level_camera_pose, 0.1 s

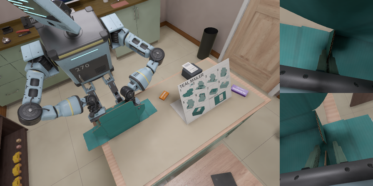R -333 871 386, 31 76 -57, -88 1 -47, 34. L -118 880 478, 13 97 -22, -87 0 -50, 3. Base. Camera 917, -8 79 60, 100 10 0
R417718347531576443412501453034 L470720369513597478413500450003 B500500500

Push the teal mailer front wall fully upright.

R420720340531576443412501453025 L470722370513597479413501451004
